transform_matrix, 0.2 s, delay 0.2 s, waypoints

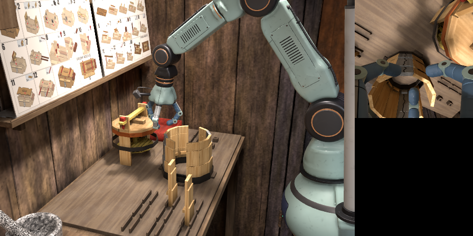R 506 -63 198, 12 -1 -99, 7 -100 2, 44, tips 0 -30 133, 25 15 132, -26 15 132. Base. Camera 52 1042 675, 31 -88 -35, -94 -33 0
matrix: 0.990 0.072 0.119 0.506 0.074 -0.997 -0.007 -0.063 0.118 0.016 -0.993 0.198; gripper: 0.044; thumb: 0.000 -0.030 0.133; index: 0.025 0.015 0.132; middle: -0.026 0.015 0.132
base: 0.000 0.000 0.000

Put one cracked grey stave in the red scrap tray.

matrix: 1.000 0.013 0.017 0.491 0.013 -1.000 -0.001 -0.052 0.017 0.001 -1.000 0.169; thumb: 0.000 -0.029 0.133
